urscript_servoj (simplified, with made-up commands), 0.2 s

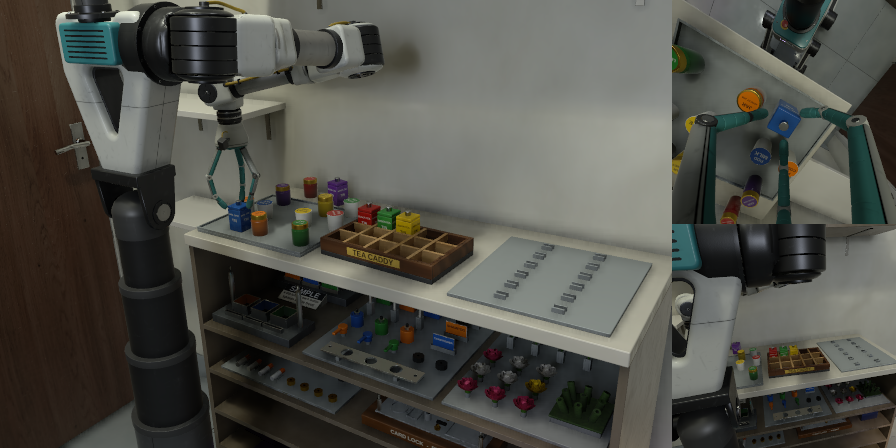R joints 84 12 -107 118 77 -77 20, 389 103 82, 0 -1 -100, 4 100 -1, 56, tips 0 -34 199, 30 17 199, -30 17 199. Torso joints 499. Base. Camera -755 -974 604, 77 53 -36, 55 -83 -4
servoj([1.4686, 0.2077, -1.8605, 2.0522, 1.3354, -1.3525, 0.3505])
rq_move(173)
set_thumb([0.000, -0.034, 0.199])
set_index([0.030, 0.017, 0.199])
set_middle([-0.030, 0.017, 0.199])
set_torso([0.499])
set_base([0.000, 0.000, 0.0000])

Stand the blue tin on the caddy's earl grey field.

servoj([1.4566, 0.2059, -1.8716, 2.0442, 1.3175, -1.3441, 0.3496])
rq_move(190)
set_thumb([0.000, -0.026, 0.199])
set_index([0.023, 0.013, 0.199])
set_middle([-0.023, 0.013, 0.199])
